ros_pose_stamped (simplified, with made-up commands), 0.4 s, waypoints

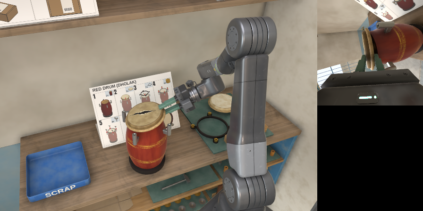R 496 -58 298, 45 79 -41, -20 -36 -91, 25. Base. Camera -112 510 967, 59 -52 -62, -66 -75 0
pose: {position: {x: 0.4964, y: -0.0580, z: 0.2976}, orientation: {x: -0.812, y: 0.215, z: -0.139, w: 0.524}}
gripper: {position: 0.0250}
base: {forward: 0.0000, left: 0.0000, turn_left: 0.000}

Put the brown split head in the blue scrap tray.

pose: {position: {x: 0.4946, y: -0.0636, z: 0.3057}, orientation: {x: -0.719, y: 0.190, z: -0.173, w: 0.646}}
gripper: {position: 0.0158}
